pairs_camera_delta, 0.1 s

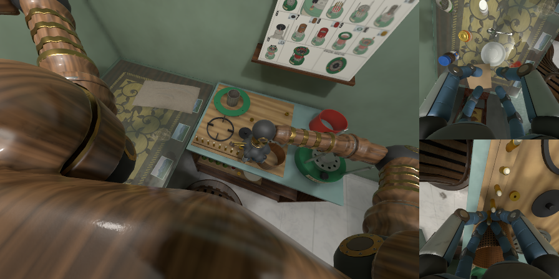R 227 89 763, 11 43 90, 77 -60 19, 18, tips 0 -19 179, 19 0 179, 0 19 179, -19 0 179. L -694 -8 385, 0 42 91, 76 -59 27, 50, tips 0 35 179, 35 0 178, 0 -35 178, -35 0 178. Base. Camera 1557, 0 -42 -91

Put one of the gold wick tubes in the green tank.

R: position x=+0 y=+0 z=+0 grip=-8 thumb thumb_x=+0 thumb_y=+5 thumb_z=+0 index index_x=-6 index_y=+0 index_z=+0 middle middle_x=+0 middle_y=-5 middle_z=+0 ring ring_x=+4 ring_y=+0 ring_z=+0 | L: position x=+0 y=+0 z=+0 grip=+1 index index_x=+0 index_y=+0 index_z=+0 middle middle_x=+0 middle_y=+0 middle_z=+0 ring ring_x=+0 ring_y=+0 ring_z=+0 | base forward=+0 left=+0 turn_left=+0.0
